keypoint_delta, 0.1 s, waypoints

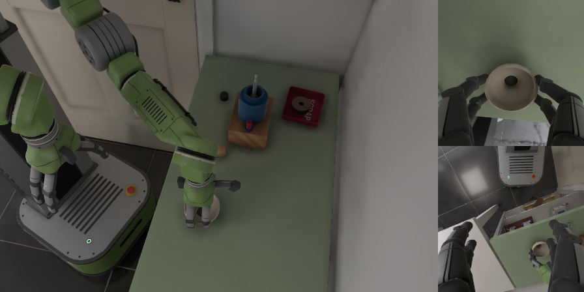R -302 682 364, 0 100 0, 53 0 85, 126, tips 18 -74 147, 18 74 147, -18 74 147, -18 -74 147. L -46 873 381, 0 100 0, -10 0 -99, 75, tips 19 46 147, 18 -45 147, -18 -47 147, -18 46 147. Base. Camera 918, 0 84 54, 100 0 0

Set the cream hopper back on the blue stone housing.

R500500500500500500500500500 L502487500498499515496500485t500486499i500521498m500523498r500475497 B501500500
